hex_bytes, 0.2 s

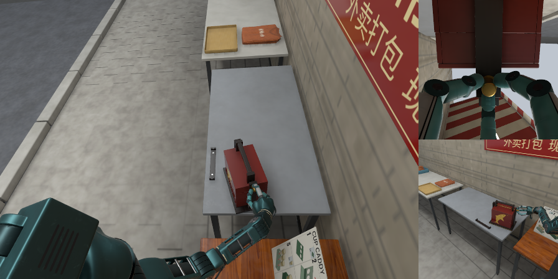R 103 1087 622, -21 29 93, -88 -48 -5, 16, tips 0 -16 152, 15 9 152, -14 8 152. Base. Camera 2121, -7 75 65, 100 10 0

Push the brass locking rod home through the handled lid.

8058047F7800800800D828007C88038368168037C381F7FE800800800
